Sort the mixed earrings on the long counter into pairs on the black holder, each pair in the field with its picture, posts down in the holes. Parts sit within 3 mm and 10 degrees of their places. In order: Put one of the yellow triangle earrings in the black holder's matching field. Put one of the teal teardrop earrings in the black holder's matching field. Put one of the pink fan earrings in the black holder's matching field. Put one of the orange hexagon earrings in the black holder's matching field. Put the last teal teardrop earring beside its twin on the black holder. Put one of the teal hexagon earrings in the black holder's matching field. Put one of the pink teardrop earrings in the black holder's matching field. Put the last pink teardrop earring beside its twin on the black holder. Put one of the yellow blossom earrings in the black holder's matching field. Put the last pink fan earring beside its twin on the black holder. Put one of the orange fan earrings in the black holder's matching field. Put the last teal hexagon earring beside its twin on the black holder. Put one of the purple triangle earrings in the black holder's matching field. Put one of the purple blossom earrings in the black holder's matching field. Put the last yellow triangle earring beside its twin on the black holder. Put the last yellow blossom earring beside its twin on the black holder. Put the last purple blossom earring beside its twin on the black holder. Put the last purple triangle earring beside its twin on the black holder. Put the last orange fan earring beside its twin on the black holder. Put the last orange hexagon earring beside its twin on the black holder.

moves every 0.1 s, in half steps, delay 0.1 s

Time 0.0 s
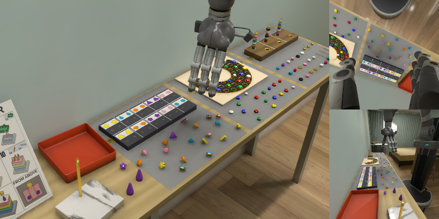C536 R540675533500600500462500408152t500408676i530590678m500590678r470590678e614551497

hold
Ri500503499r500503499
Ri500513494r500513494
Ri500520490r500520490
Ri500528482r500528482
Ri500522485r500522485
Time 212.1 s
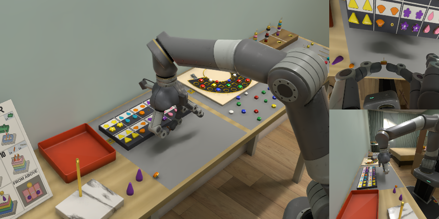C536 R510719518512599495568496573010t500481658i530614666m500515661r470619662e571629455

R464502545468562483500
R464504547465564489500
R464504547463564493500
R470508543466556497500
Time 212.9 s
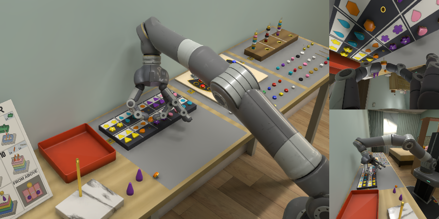C536 R496723535501583444600499501010t500481658i530614666m500515661r470619662e549660491

R500512502500502502500
R500504500
hold
R500500500
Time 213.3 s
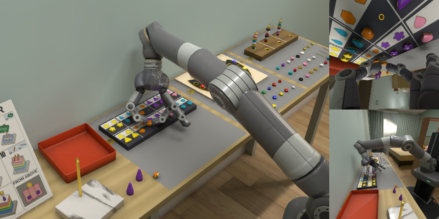C536 R495726535499582443600500498010t500481658i530614666m500515661r470619662e549662492

hold
hold
R502504500496498500500
R502508500490496501500
R500512502488496501500
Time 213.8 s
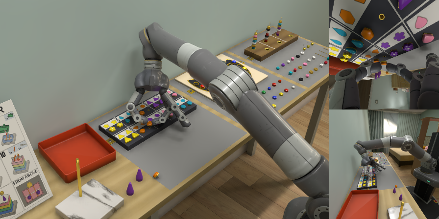C536 R495727535499581441600500500010t500481658i530614666m500515661r470619662e549662492

R502512502490498501500
R502510500
R502508500
R500506500
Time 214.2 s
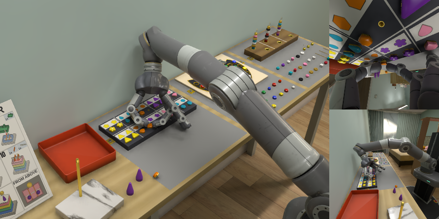C536 R496729535500577436600501501010t500481658i530614666m500515661r470619662e549666497

hold
hold
Rt500502499r500499500
Rt500501499m500498499
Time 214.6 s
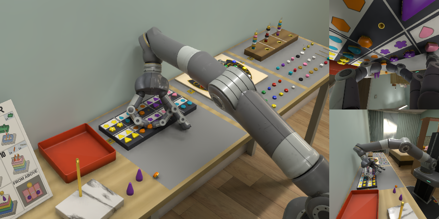C536 R496730535500577436600501501010t500481658i530614666m500515661r470618662e549666497

Rt500499500m500501500r500501500
Rt500498500m500502500r500501500
Rt500496500m500504500r500501500
Rt500495500i500504497m500507500r500502498
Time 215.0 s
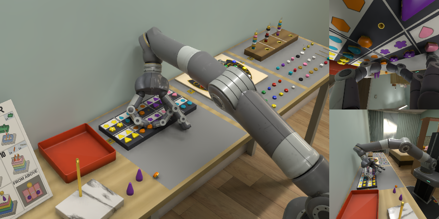C536 R496730535500577436600501501012t500480658i530614666m500516661r470619662e549666497

Ri500507494r500504497
Ri500508493r500504496
Ri500506494m500501499r500505496
Ri500504496r500505496
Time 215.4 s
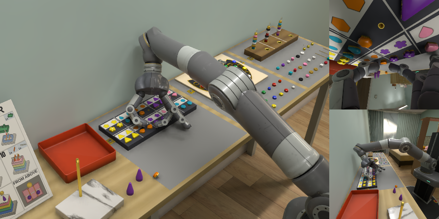C536 R496730535500577436600501501022t500476658i530621660m500522661r470619662e549666497

Ri500503498
R500494500r500504496
R500486498
R501470492500494500500
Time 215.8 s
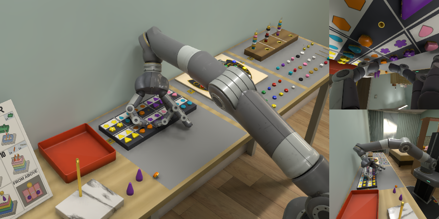C536 R496729535500577436600501501022t500476658i530625657m500521660r470623658e549666497

R501454484502488500500
R502456458508472501500e514460477
R506470425514450501500e505444443
R506484401520434500500e498436410
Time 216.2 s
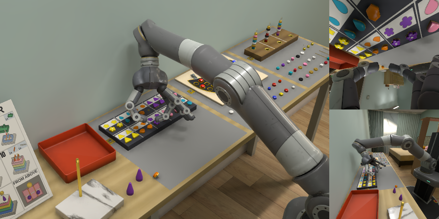C536 R497721528509580441598501518023t500476658i530625657m500522660r470625657e552660495

R507494389522426502500
R510498385521424506500
R512498385521424510500
R513506391519428512500
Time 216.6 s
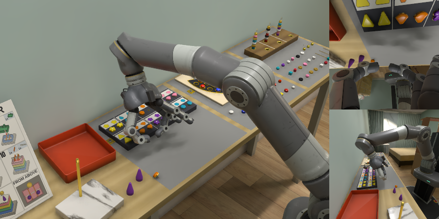C536 R499720505532588466574498567023t500476658i530625657m500522660r470625657e554645472

R511516399515432513500
R508528427511450509500
R505534459506472505500
R503528484500488502500
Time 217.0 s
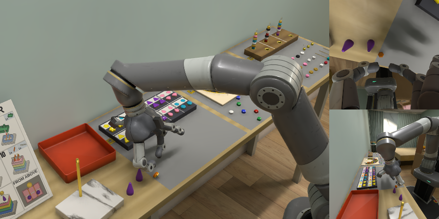C536 R501724486534594491538495592023t500476658i530625657m500522660r470625657e564633455

R501516494
R500508498
hold
hold
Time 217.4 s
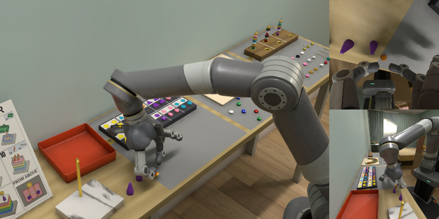C536 R501728485534594492536495593023t500476658i530625657m500522660r470625657e564632453

hold
hold
hold
R500498504
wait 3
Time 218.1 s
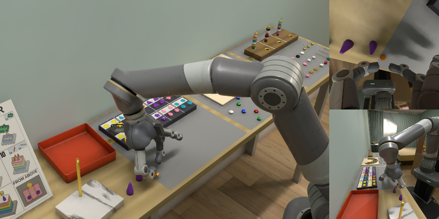C536 R501728485534594492536495593023t500476658i530625657m500522660r470625657e564633454

R500510500
R500520500
R502524500
R502524500
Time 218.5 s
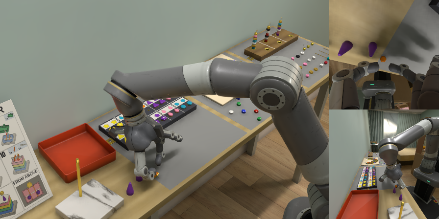C536 R501730485534594492536495593023t500476658i530625657m500522660r470625657e564633454

R500518500
R498512500
R500506500
hold
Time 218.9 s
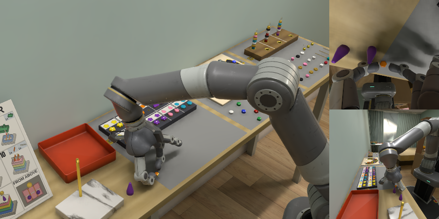C536 R501734485534594492536495593023t500476658i530625657m500522660r470625657e562634454

hold
Rt500505500m500496500
Rm500495500
Rt500505500
Rt500504500m500495500
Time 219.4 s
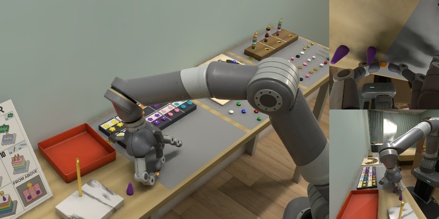C536 R501734485534594492536495593017t500479658i530625657m500519660r470625657e562634454

Rt500503500m500495500
Rt500499500m500499500
Rt500500498i500498501m500498498r500497503
R500502500i500496503r500494505
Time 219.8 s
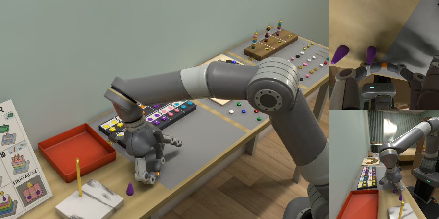C536 R501734485534594492536495593012t500481659i530625657m500516661r470625657e562634454

Rt500502499i500496503m500497499r500493506
Ri500493505r500493505
Ri500494505r500494505
Ri500495504
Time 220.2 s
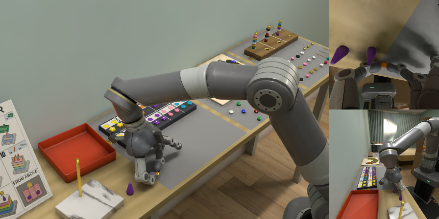C536 R501734485534594492536495593012t500480658i530620661m500516660r470618662e562634454

R500498500i500496503r500497502
R502490500
R502474502502502500500
R501448506502504502500
